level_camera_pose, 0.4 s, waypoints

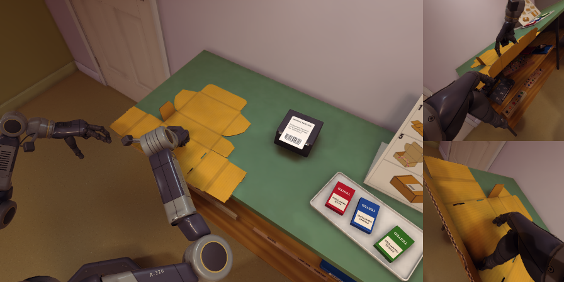R -149 763 536, 4 100 2, 11 -2 99, 96, tips 15 -10 124, 24 102 125, 6 103 125, -10 40 66, -21 39 60. L -427 761 553, 36 93 -6, -86 30 -41, 95, tips 15 8 124, 24 -102 126, 6 -102 126, -10 -40 66, -21 -39 60. Base. Camera 1598, -3 80 60, 100 3 0
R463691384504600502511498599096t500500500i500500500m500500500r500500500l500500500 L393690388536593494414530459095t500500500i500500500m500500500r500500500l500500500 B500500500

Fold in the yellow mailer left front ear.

R463694384504600500512500599082t505509502m498498502r500500501l501500500 L401692382538593496416532456096r501500500
